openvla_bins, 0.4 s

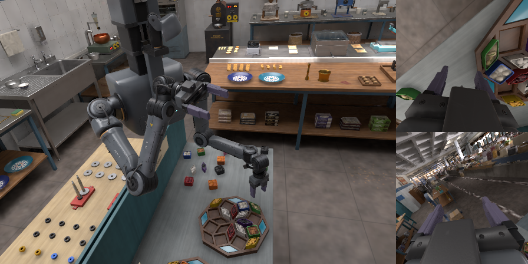R 53 -86 790, 80 34 -50, -58 68 -46, 94. L 326 323 1405, 8 83 55, -86 34 -39, 65. Base. Camera 1143, -8 -83 -55

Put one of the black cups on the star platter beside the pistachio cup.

128 128 128 128 128 128 255 150 86 187 125 101 111 177 128 128 128
